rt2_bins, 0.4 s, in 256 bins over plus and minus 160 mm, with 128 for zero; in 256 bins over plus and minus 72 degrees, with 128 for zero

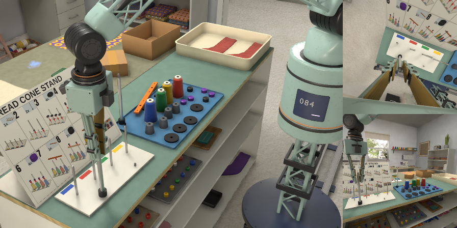R 879 -457 193, 0 0 -100, -98 -21 0, 22. Base. Camera 1592 202 931, -73 -42 -54, -50 87 1

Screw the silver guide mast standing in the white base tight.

0 128 128 128 128 128 179 222 128 128 128
